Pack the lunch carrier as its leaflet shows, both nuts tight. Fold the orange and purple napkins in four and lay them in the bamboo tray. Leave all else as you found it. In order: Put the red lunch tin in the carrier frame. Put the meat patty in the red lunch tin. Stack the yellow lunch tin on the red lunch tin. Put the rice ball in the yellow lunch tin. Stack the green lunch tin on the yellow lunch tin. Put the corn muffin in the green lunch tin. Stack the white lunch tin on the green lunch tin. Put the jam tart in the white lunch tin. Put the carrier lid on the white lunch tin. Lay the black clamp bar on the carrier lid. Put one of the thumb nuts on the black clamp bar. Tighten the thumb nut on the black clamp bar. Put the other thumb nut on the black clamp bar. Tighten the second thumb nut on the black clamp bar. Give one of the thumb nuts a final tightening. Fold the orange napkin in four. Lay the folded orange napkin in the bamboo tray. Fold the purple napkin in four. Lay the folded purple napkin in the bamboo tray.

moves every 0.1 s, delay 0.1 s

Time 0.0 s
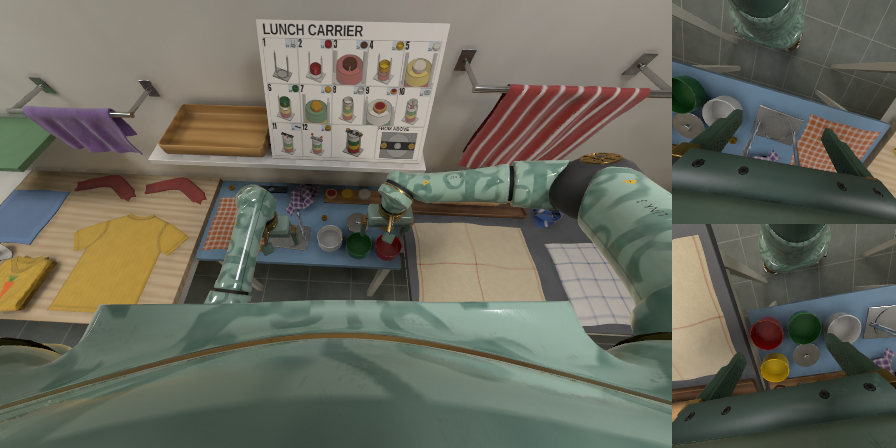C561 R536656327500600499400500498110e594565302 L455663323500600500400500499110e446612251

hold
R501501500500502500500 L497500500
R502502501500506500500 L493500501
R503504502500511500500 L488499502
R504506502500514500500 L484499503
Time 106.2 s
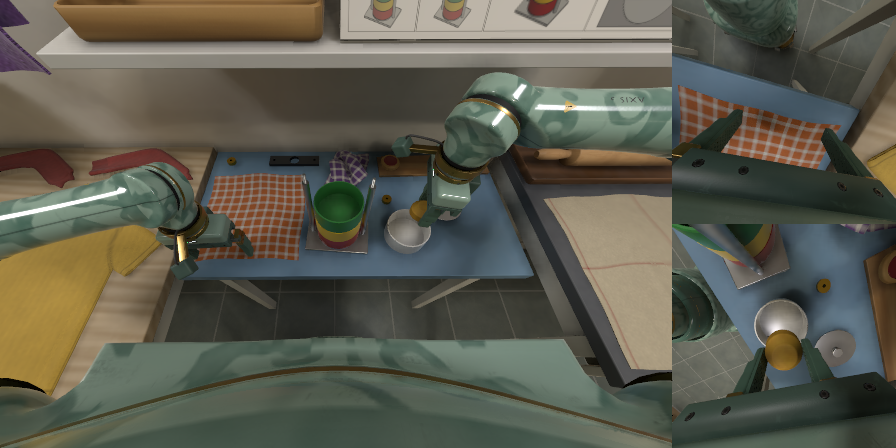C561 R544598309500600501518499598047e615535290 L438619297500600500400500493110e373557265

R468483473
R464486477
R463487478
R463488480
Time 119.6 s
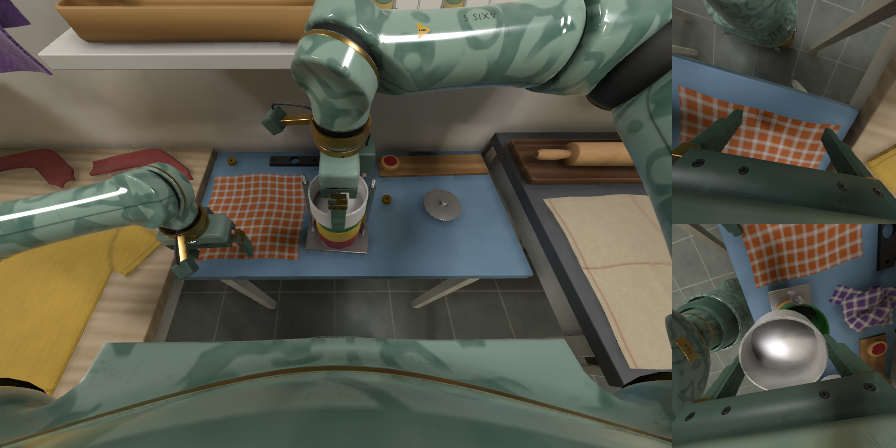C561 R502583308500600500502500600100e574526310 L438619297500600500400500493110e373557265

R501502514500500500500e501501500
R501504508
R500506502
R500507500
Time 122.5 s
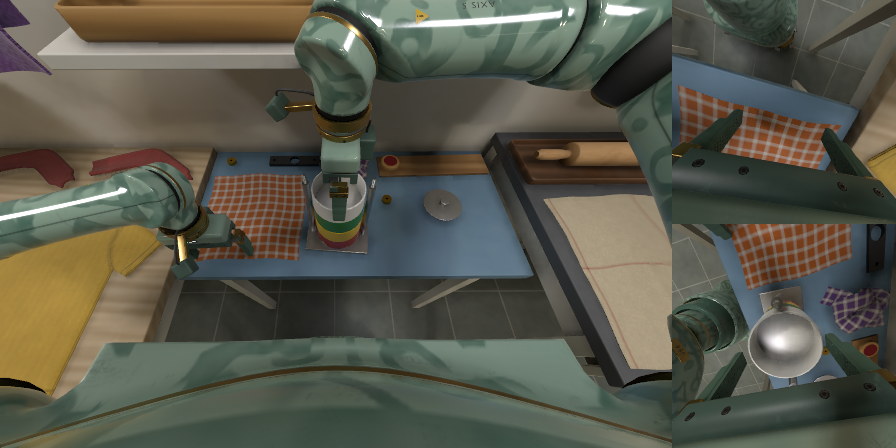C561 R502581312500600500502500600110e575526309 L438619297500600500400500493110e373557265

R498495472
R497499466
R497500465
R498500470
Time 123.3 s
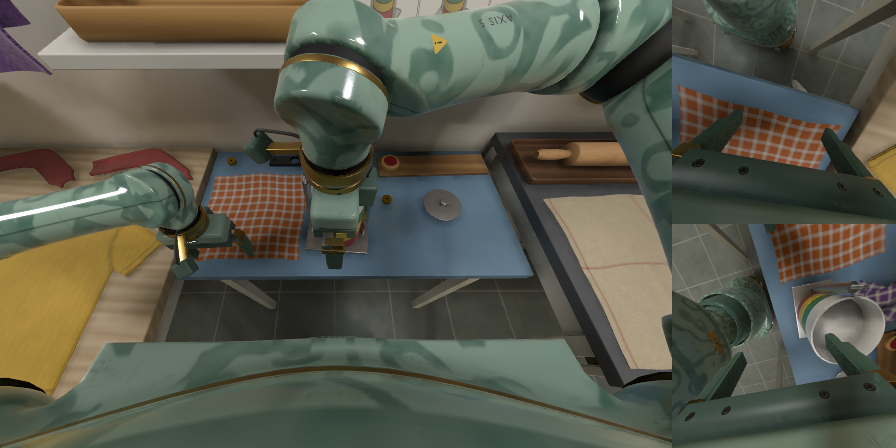C561 R501579291500600500502500600110e571525310 L438619297500600500400500493110e373557265

hold
hold
R510499498500500501496
R521499498
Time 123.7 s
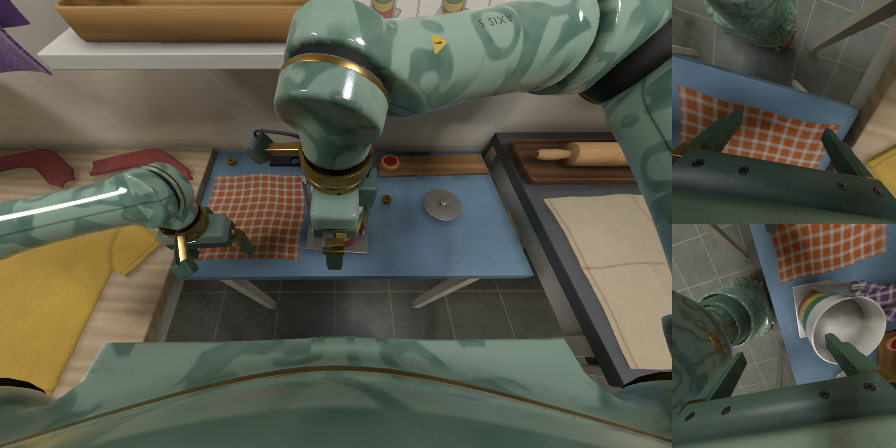C561 R501579291500600500502500600110e571525310 L438619297500600500400500493110e373557265

R534501500500501500496
R543503503
R547506506500500499496e551507484
R547510510e551509480
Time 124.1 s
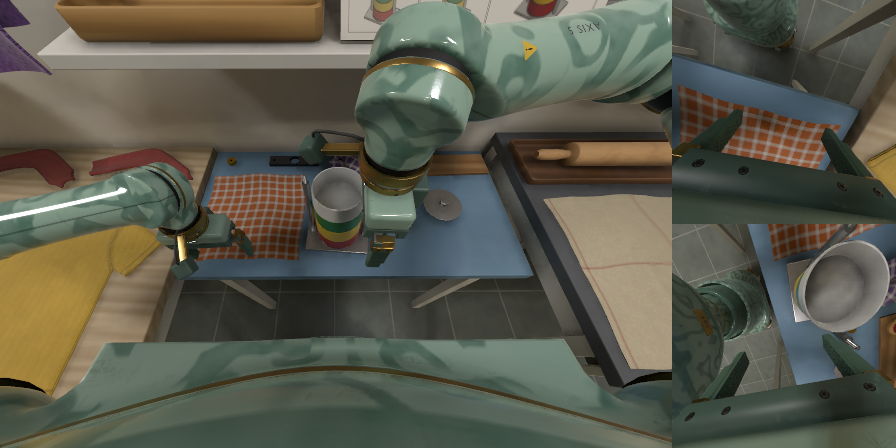C561 R517580292499600500503500600099e586526307 L438619297500600500400500493110e373557265

R543517516500500499496e547507477
R538524520e539510477
R535528522500500500496
R533529524
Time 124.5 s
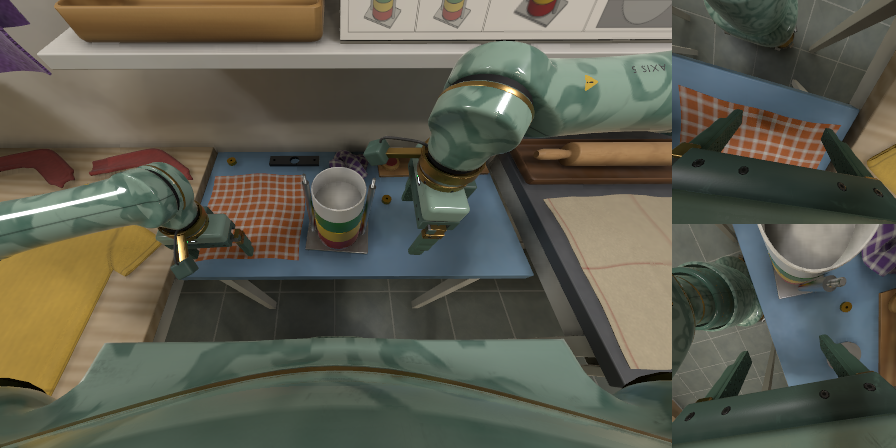C561 R535589299499600500503500600091e606530297 L438619297500600500400500493110e373557265

R530530525501500499496
R526530527
R516528534502499500496
R506527540503499500500
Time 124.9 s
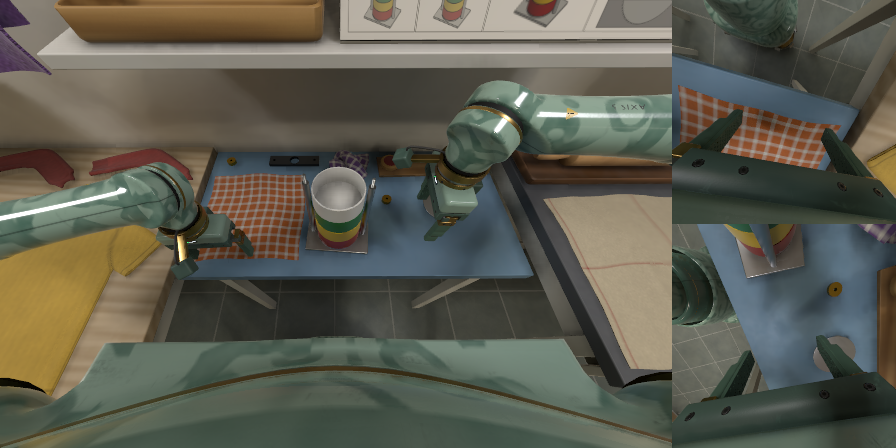C561 R548602311500600500502500600083e616536289 L438619297500600500400500493110e373557265

R500526543504499500496
R497523544505499500500
R493515543504499500496
R490508543504499500500
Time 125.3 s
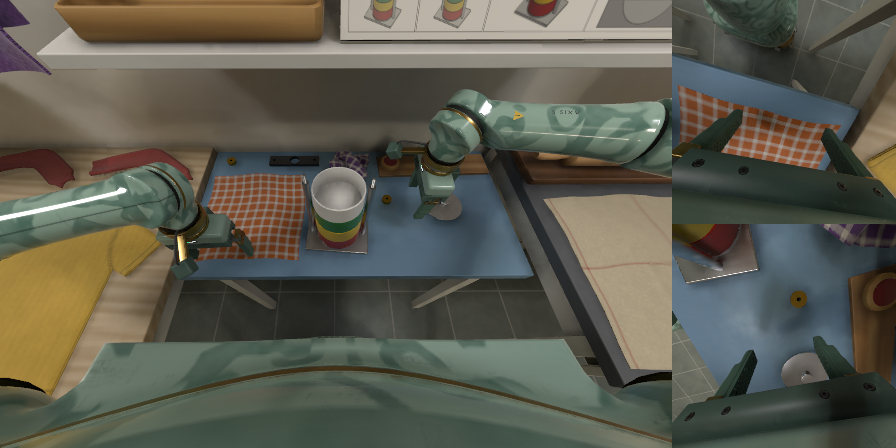C561 R548612327500600504501496600079e611541293 L438619297500600500400500493110e373557265

R488506544504500500496
R488505543503500500500
R489504538503499500497
R491503533
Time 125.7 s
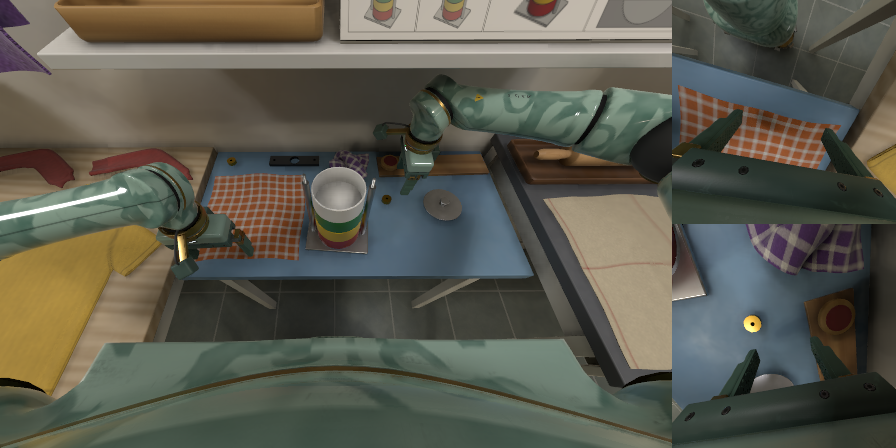C561 R543617349500600509500491600068e600544300 L438619297500600500400500493110e373557265

R493501528
R495500524
R495500522501500501500
R496501521
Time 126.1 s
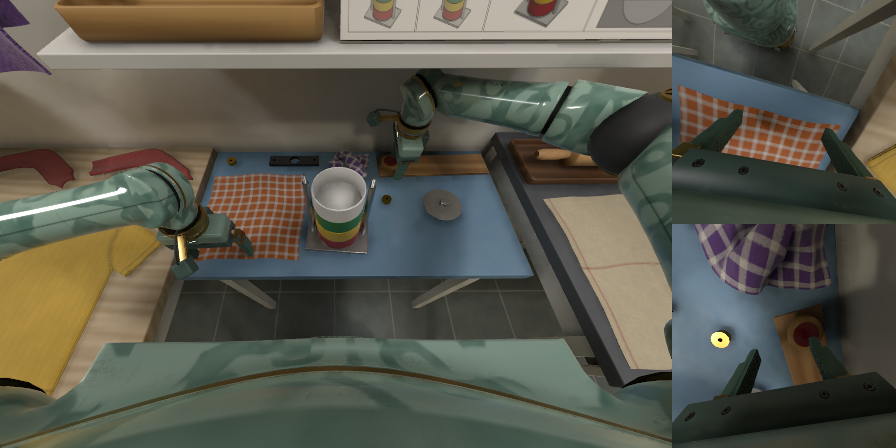C561 R541618361500600510499490600068e591545304 L438619297500600500400500493110e373557265

R497500516
R498499511
R499499506
hold
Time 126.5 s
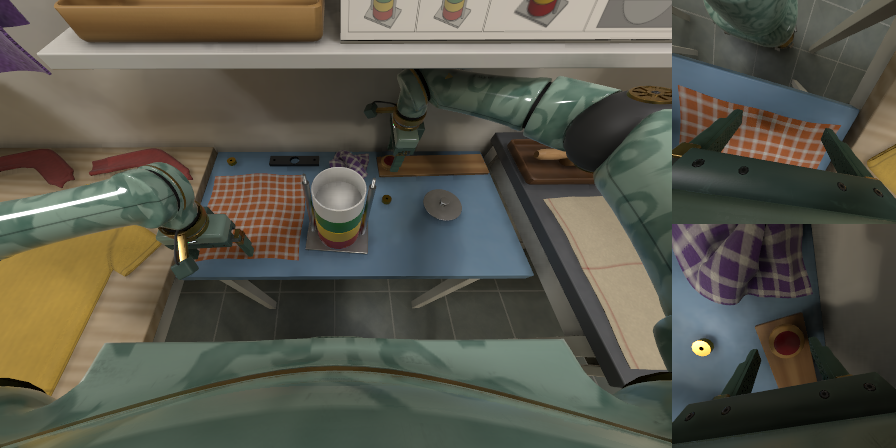C561 R540618367499600510499490600068e585546307 L438619297500600500400500493110e373557265

hold
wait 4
R500501500499500500500
R499503501497500499500
R499506502496500499500
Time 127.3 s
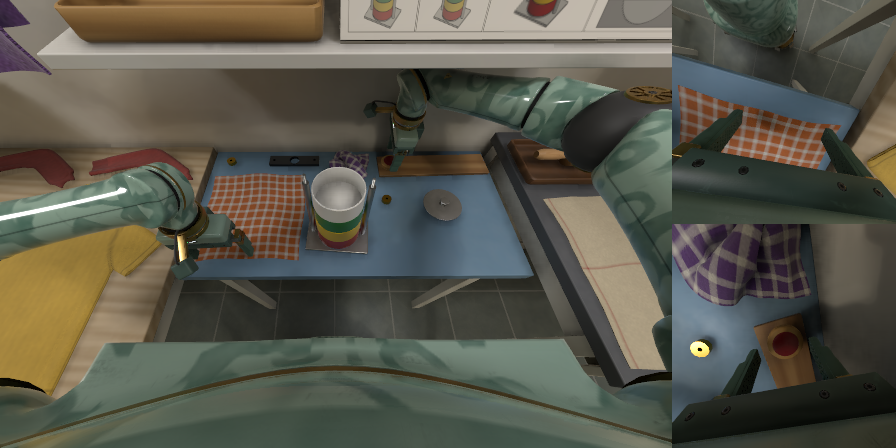C561 R540618368499599510499490599068e584546307 L438619297500600500400500493110e373557265

R500508502497500500500
R501509501
R500509500
R500507500
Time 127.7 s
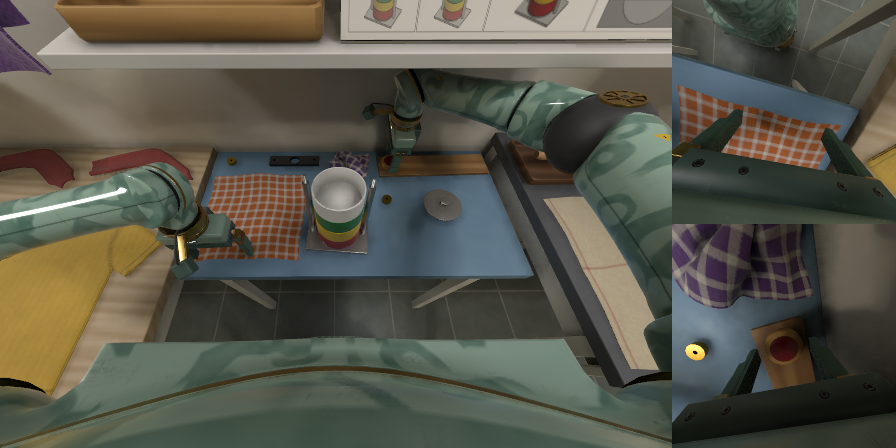C561 R540621368500600505499495600068e580548308 L438619297500600500400500493110e373557265

R500505500
hold
hold
hold
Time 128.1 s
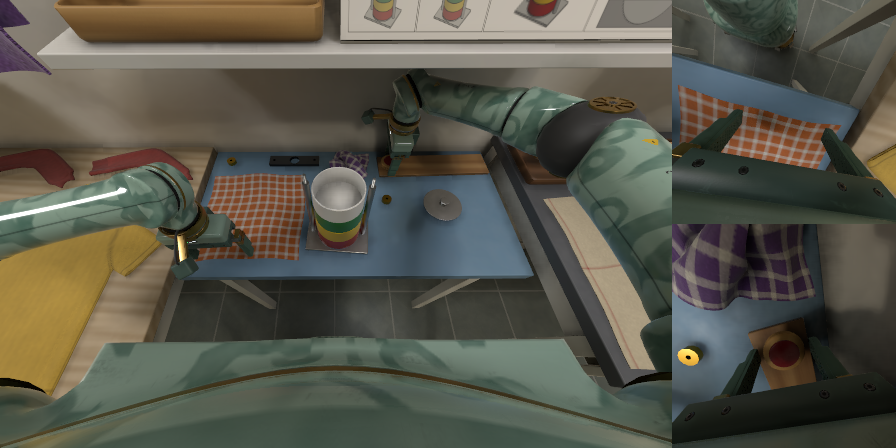C561 R540624369500600505499495600068e579549308 L438619297500600500400500493110e373557265

R500499499500500500497
R500499499500500500496
hold
R500500500500500500497
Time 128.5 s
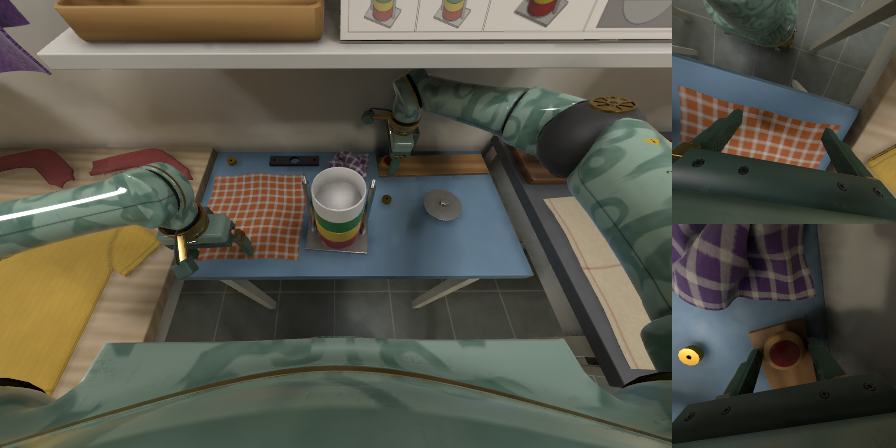C561 R540624368500600505499495600064e579549308 L438619297500600500400500493110e373557265

hold
R500500500500500500497
hold
R500499499500500500497
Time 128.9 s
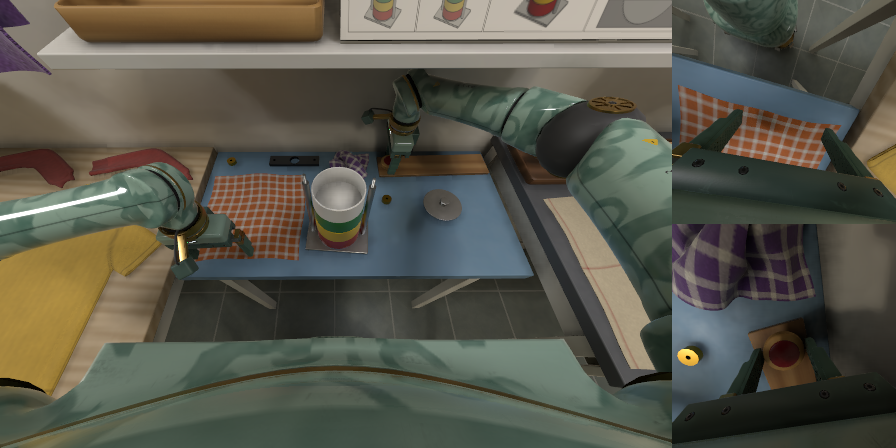C561 R540624369500600505499495600058e579549308 L438619297500600500400500493110e373557265

hold
R500499500500500500497
hold
hold
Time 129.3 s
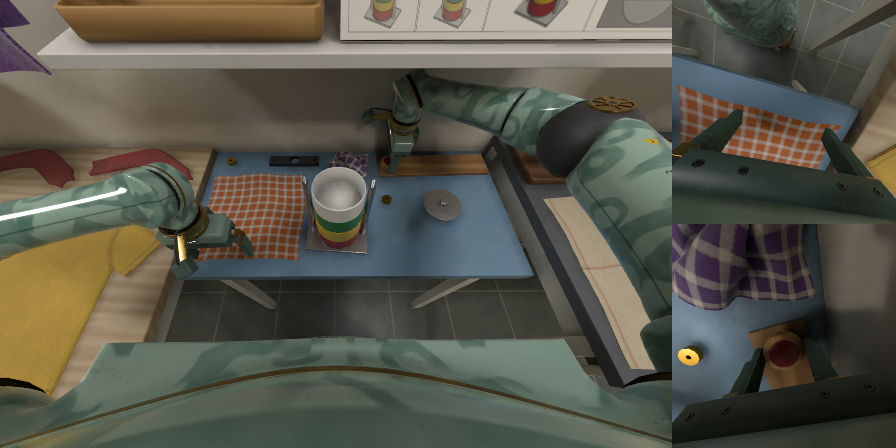C561 R540624369500600505499495600053e579549308 L438619297500600500400500493110e373557265

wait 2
R500497499500500500497
R500493498500500500496
R501490497500500500509
R501488495500500500497
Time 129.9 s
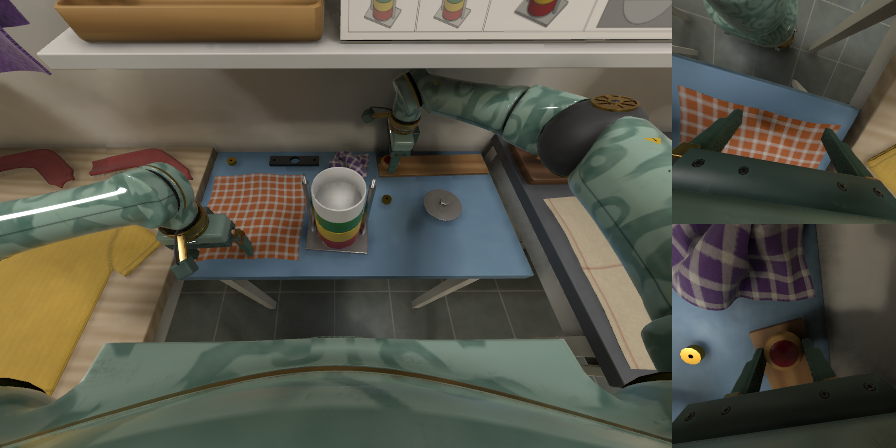C561 R540623368500600505499495600050e579549308 L438619297500600500400500493110e373557265

R502488486500500500496
R504490475500499500509
R505493468
R506494464499500500497
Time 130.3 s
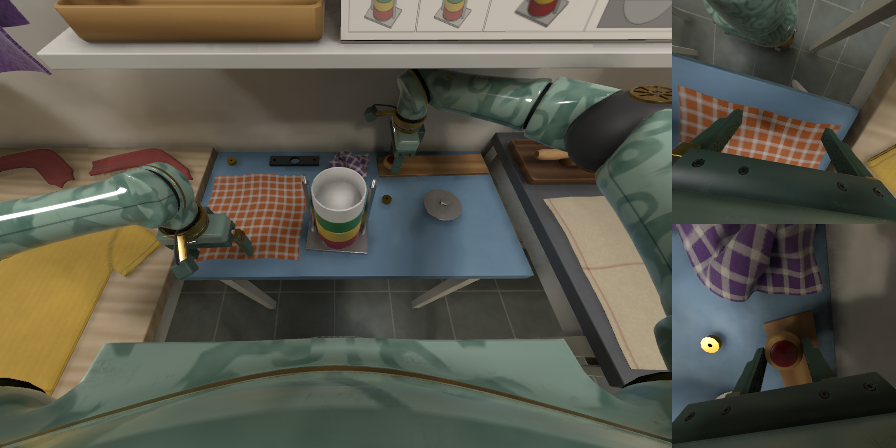C561 R541619364500600506499494600049e587545306 L438619297500600500400500493110e373557265

R507494459499501500509
R509492456498501500500
R511490454
R511489453497501499500
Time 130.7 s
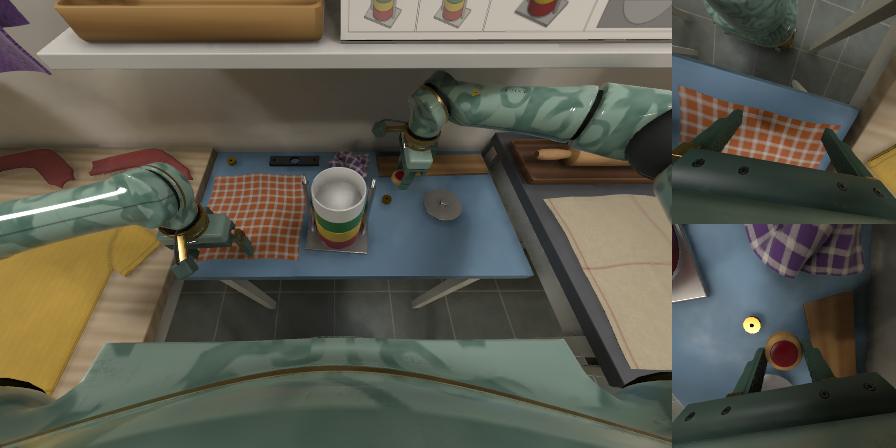C561 R544615345500600505499495600048e600542300 L438619297500600500400500493110e373557265

R509487453497501499500
R506483454497501500500
R502478456
R498474458498501500500
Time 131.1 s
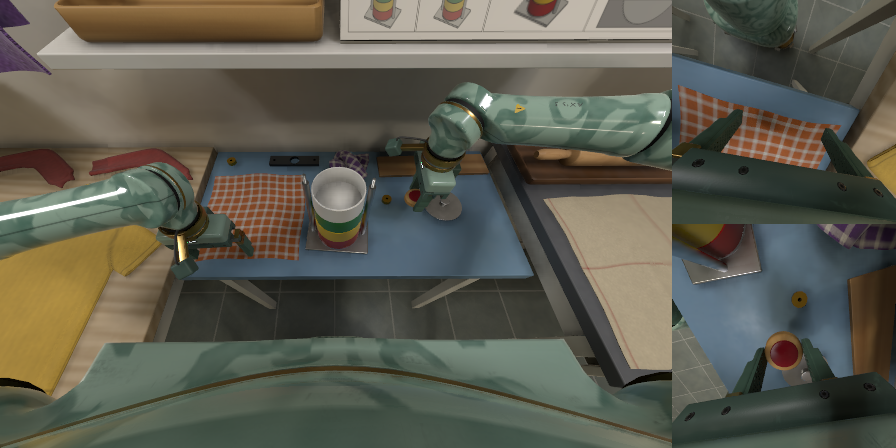C561 R548609325500600502501498600048e612539293 L438619297500600500400500493110e373557265

R494472461
R489471464498501499500
R481473471
R473474478499500500500
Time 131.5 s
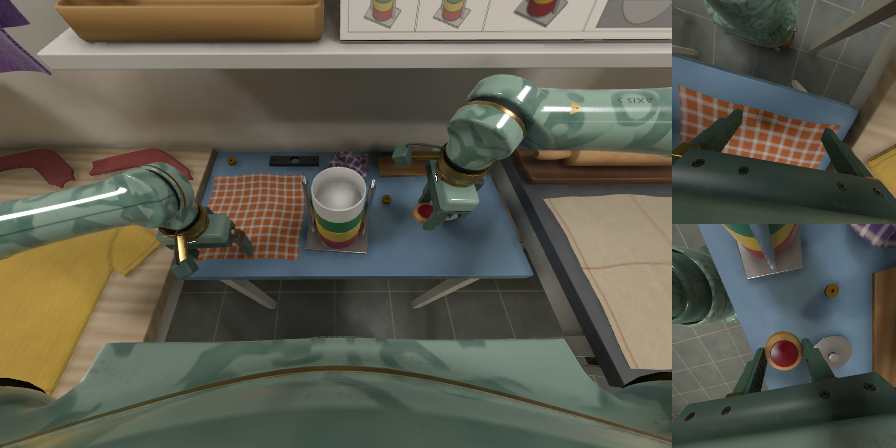C561 R545597308500600501502499600048e615534290 L438619297500600500400500493110e373557265

R469474480
R469474481
R468476482
R467480485
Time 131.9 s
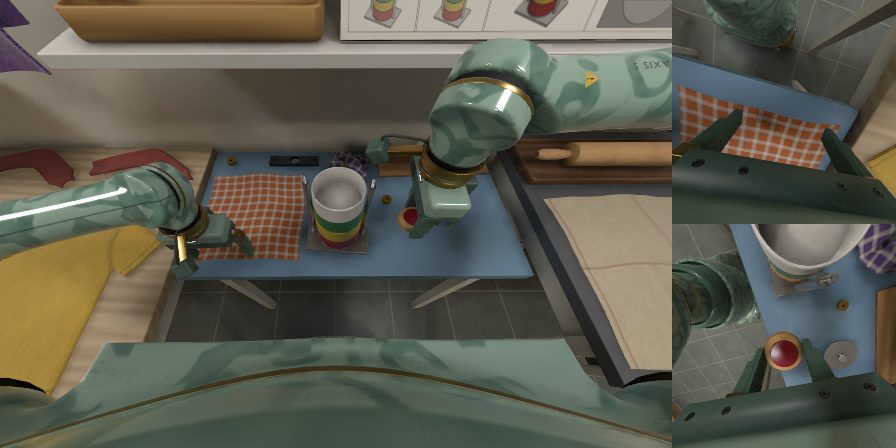C561 R535587299501600500502500600048e605528298 L438619297500600500400500493110e373557265

R465486491
R463492495
R462495498
R464495501
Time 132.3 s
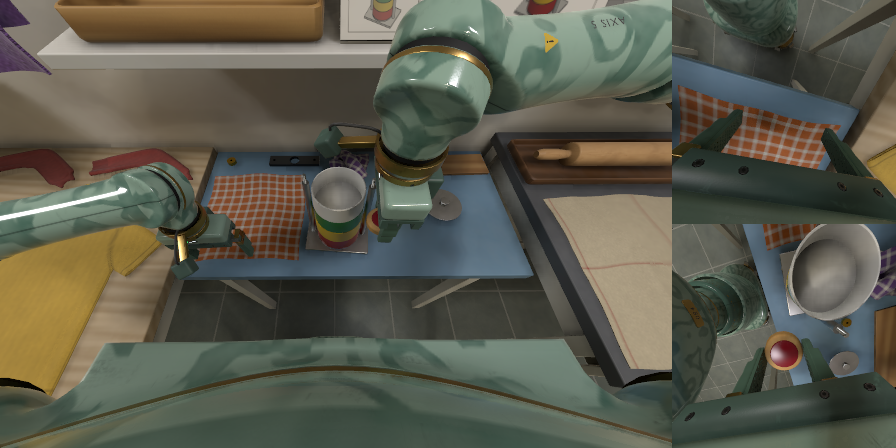C561 R520580294501600500502500600048e588525306 L438619297500600500400500493110e373557265

R469497509
R476499517
R486499522
R494499525
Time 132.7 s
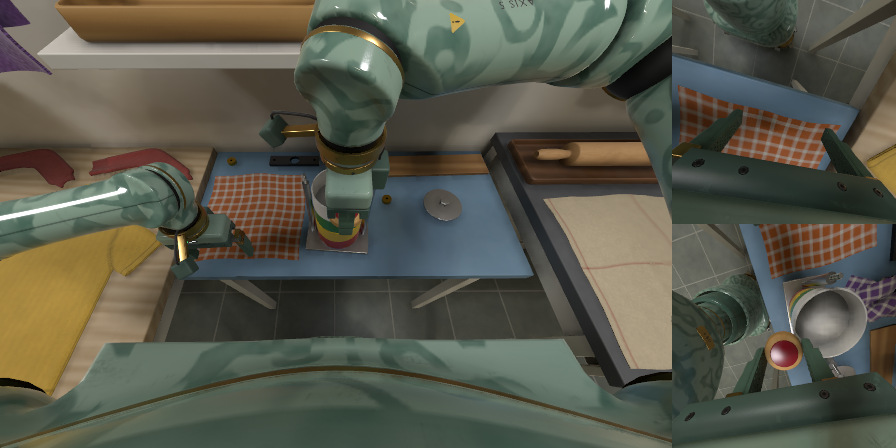C561 R504578298501600500502500600048e575524309 L438619297500600500400500493110e373557265

R499500527
R501501526
R501506521
R502513514
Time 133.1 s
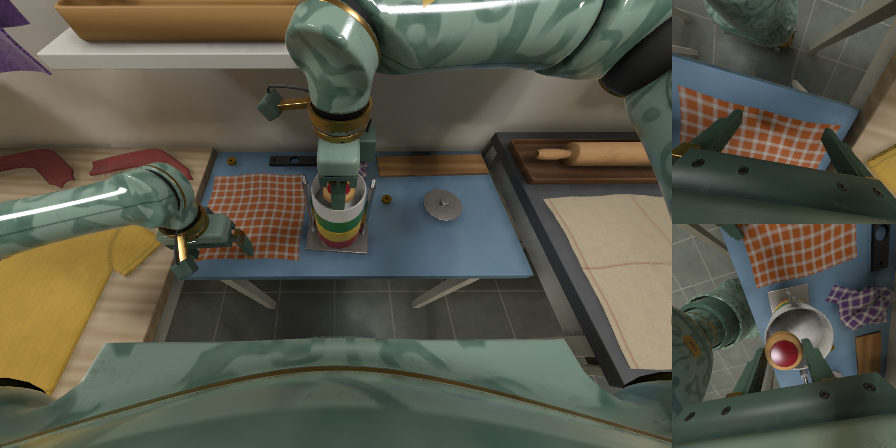C561 R502579309501600500502500600048e574523309 L438619297500600500400500493110e373557265

R501517506
R500517501
R500514499e502512501
R500510499e501511501
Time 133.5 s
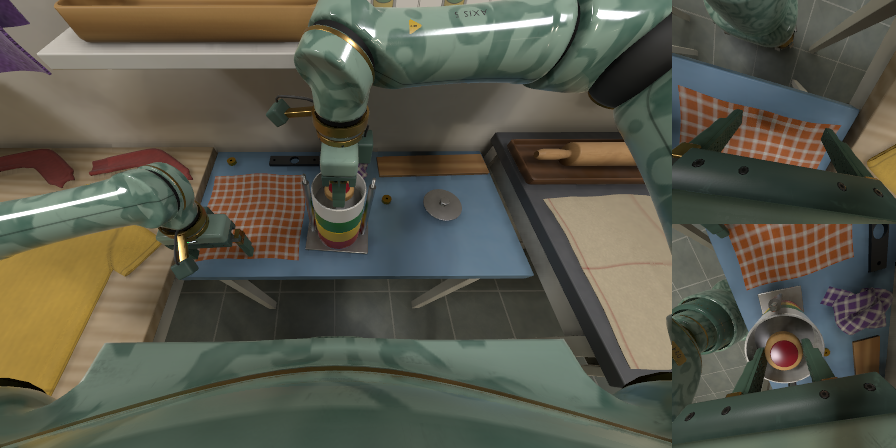C561 R502585313501600500502500600048e574527310 L438619297500600500400500493110e373557265

R501508499
R500506500
R500504500
R500503499
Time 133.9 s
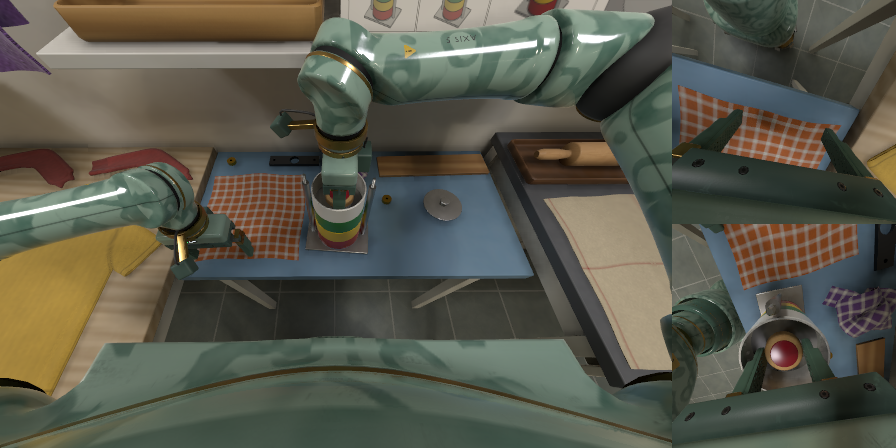C561 R502589313501600500502500600048e574530310 L438619297500600500400500493110e373557265

hold
hold
hold
R500500500500500500510
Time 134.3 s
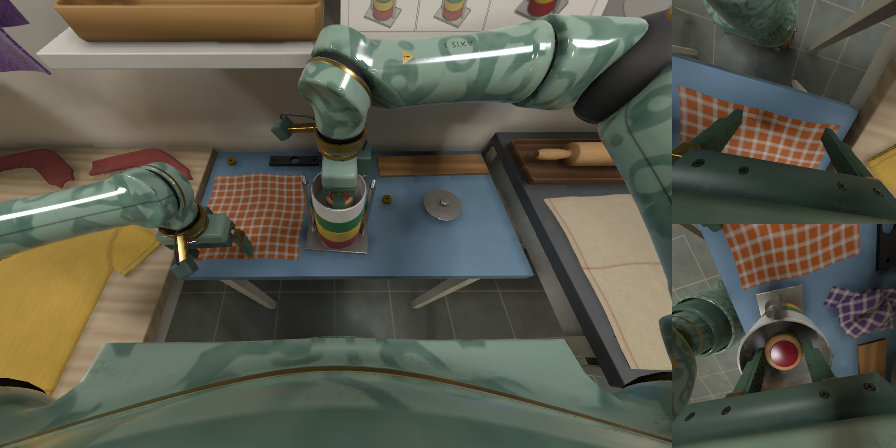C561 R502590313501600500502500600048e574531310 L438619297500600500400500493110e373557265

R500500500500500500509
hold
R500499499
hold
hold
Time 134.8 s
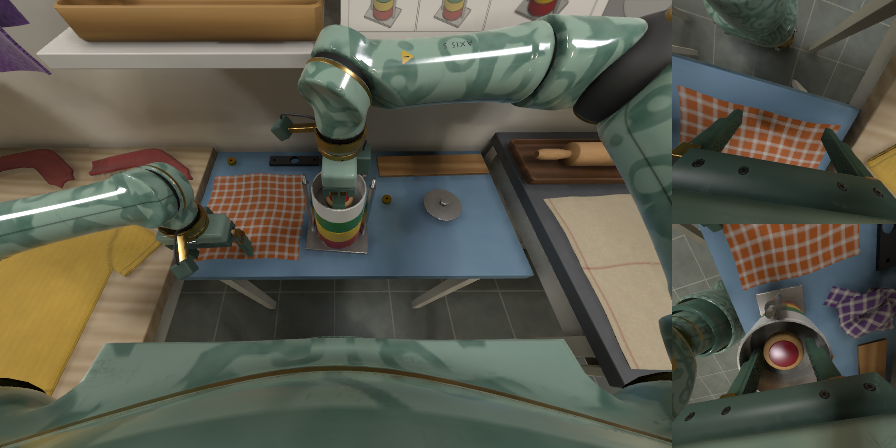C561 R502590313501600500502500600057e574531310 L438619297500600500400500493110e373557265

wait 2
R500497500
R500493500
R501489499
R501484499
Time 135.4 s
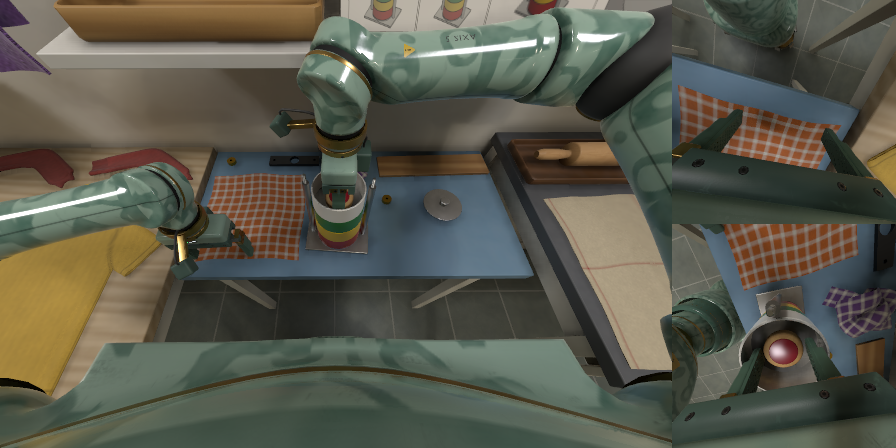C561 R502588313501600500502500600057e574530310 L438619297500600500400500493110e373557265

R500481500500500501500
R500481499
R500485492
R499490480
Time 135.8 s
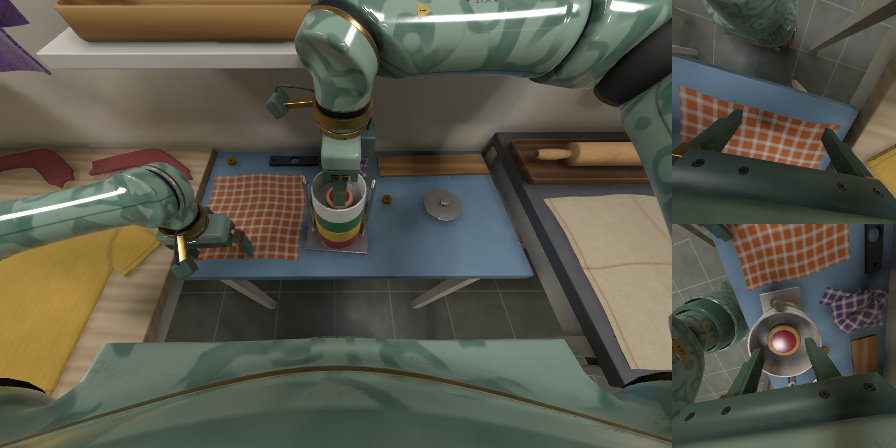C561 R502581313500600500502500600057e575525309 L438619297500600500400500493110e373557265

R498495471
R498498468
R499500471
R500500477
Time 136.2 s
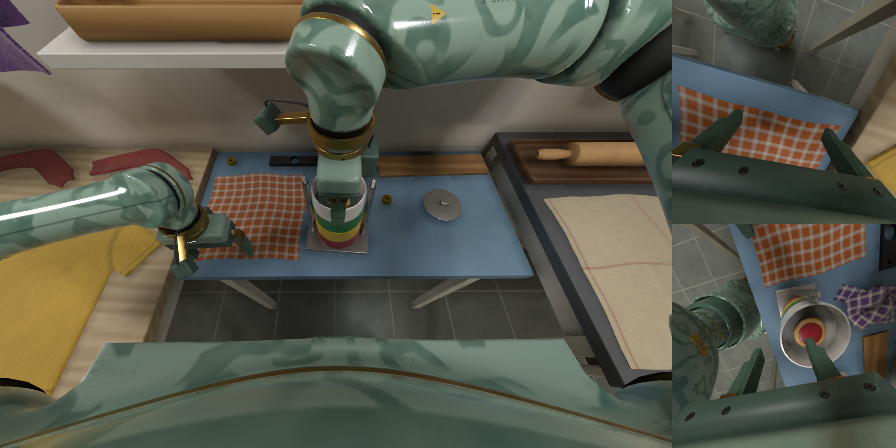C561 R502579301500600501502499600057e574524309 L438619297500600500400500493110e373557265

R500499485
hold
hold
hold
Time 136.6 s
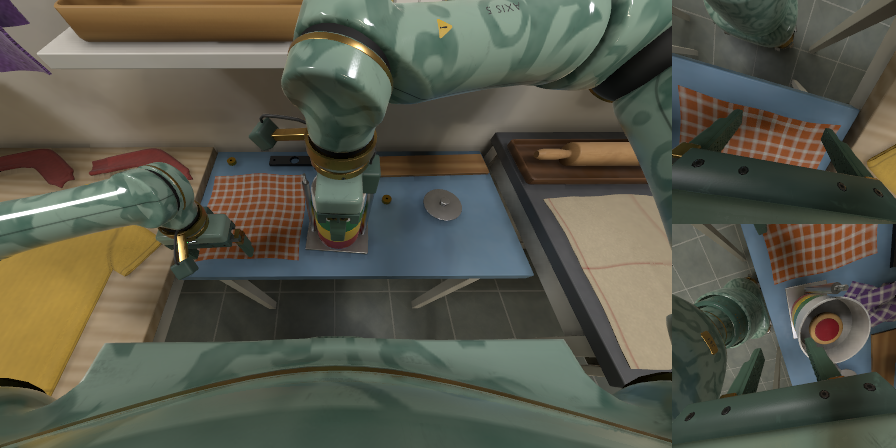C561 R502579296500600500502500600057e573524310 L438619297500600500400500493110e373557265

hold
R509500498500500500495
R520501496
R533502496500501500495
